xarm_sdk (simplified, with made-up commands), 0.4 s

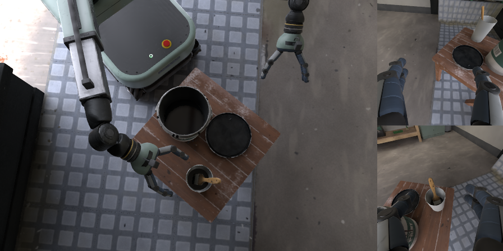R 749 -323 738, 75 34 -57, 41 -91 -1, 98, tips 0 -58 146, 12 57 147, -12 57 147. L 726 188 644, 60 -56 -57, -69 -73 0, 126, tips 0 75 145, 12 -74 147, -12 -74 147. Camera 799 -328 1660, -15 14 -98, 64 77 1
right.set_servo_cartesian([748.7, -322.5, 738.3, -179.3, -55.3, 23.4])
right.set_gripper_position(661)
right.move_thumb(0.0, -58.0, 145.9)
right.move_index(11.5, 57.1, 146.7)
right.move_middle(-11.5, 57.0, 146.6)
left.set_servo_cartesian([726.2, 187.7, 643.9, -179.8, -55.1, -43.7])
left.set_gripper_position(850)
left.move_thumb(0.0, 74.7, 145.5)
left.move_index(11.5, -74.2, 146.7)
left.move_middle(-11.5, -73.7, 147.0)

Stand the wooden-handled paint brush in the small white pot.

right.set_servo_cartesian([748.3, -323.6, 739.1, -179.7, -55.0, 23.4])
right.set_gripper_position(664)
right.move_thumb(0.0, -58.3, 146.1)
right.move_index(11.5, 57.5, 146.6)
right.move_middle(-11.5, 57.4, 146.5)
left.set_servo_cartesian([726.3, 187.7, 643.7, -179.8, -55.1, -43.6])
left.move_index(11.5, -74.1, 146.8)
left.move_middle(-11.5, -73.4, 147.3)
